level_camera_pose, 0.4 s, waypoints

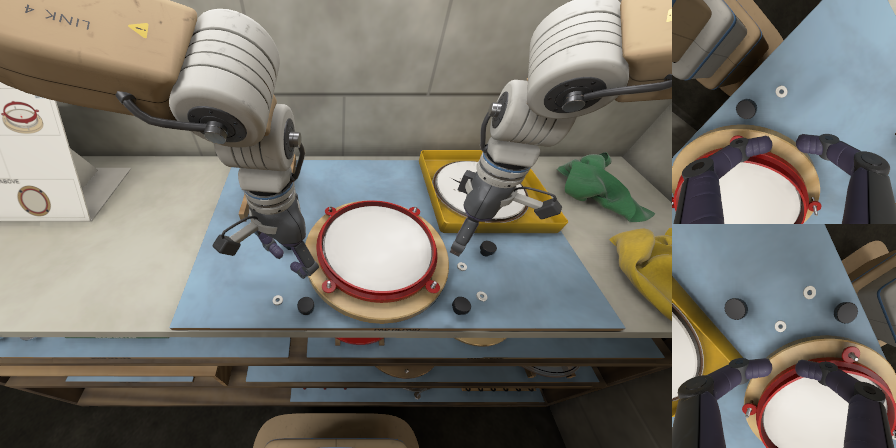R 221 399 308, 0 100 0, -59 0 -81, 22, tips 0 -20 130, 0 19 131. L -80 397 261, 0 100 1, -76 0 65, 22, tips 0 20 130, 0 -19 131. Base. Head 0 49. Camera 484, 0 75 66, 100 0 0
R555600327500600500441500419022t500500500i500500500 L480599315500600501424500565022t500500500i500500500 B500500500 E500500

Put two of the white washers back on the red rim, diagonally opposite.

R560607325500600500483500402022 L474607308500600500451500587022 E501500
